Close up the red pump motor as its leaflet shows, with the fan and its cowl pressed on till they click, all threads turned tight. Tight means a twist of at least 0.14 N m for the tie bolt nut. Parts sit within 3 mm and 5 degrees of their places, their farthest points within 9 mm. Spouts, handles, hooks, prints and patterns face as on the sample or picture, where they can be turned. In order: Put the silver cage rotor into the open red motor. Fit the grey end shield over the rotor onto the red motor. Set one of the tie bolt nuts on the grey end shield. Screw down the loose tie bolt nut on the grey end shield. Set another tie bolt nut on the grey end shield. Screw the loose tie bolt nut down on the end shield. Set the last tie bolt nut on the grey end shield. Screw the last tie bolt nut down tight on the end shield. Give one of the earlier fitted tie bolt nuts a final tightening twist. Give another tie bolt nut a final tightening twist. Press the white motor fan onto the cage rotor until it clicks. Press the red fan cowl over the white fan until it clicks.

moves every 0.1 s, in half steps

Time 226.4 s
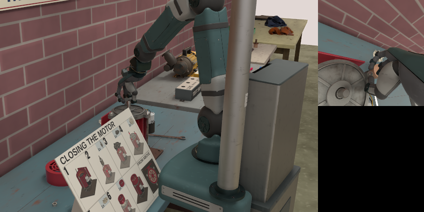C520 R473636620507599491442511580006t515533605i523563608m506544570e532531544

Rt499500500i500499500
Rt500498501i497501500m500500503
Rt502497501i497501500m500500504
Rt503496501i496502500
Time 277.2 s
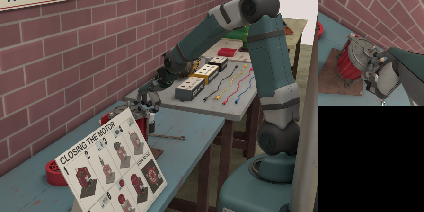C520 R492635595500600500432500574000t511536606i524557608m507545577e563532522

Rt506503497
Rt506504497i496496497
Rt506504497i497496497
Rt505504498
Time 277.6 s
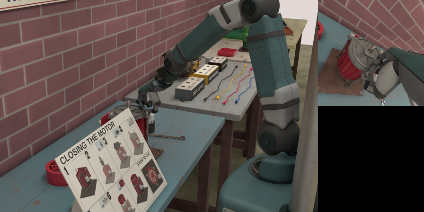C520 R492635595500600500432500574001t516535606i520558608m507545577e563532522

Rt503498500i499501500
Ri499503500
Rt502496500i499506500
Rt500497500i500505500
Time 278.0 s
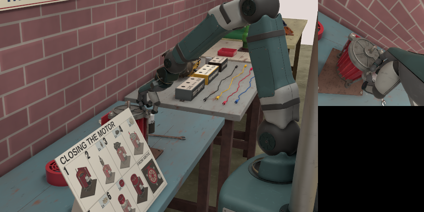C520 R492635595500600500432500574007t519532606i518562608m507545577e563532522

Rt495498500i504502500
Rt490501501i508499500
Rt488502501i510496500
Rt492503500i507495499
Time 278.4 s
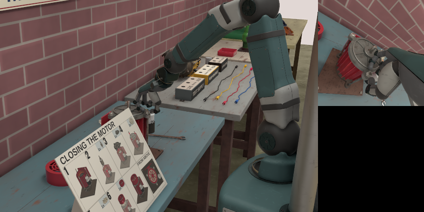C520 R492635595500600500432500574006t508532607i527561608m507545577e563532522

Rt498504499i501494499
Rt503507498i497493498
Rt505508498i495493498
Rt505505499
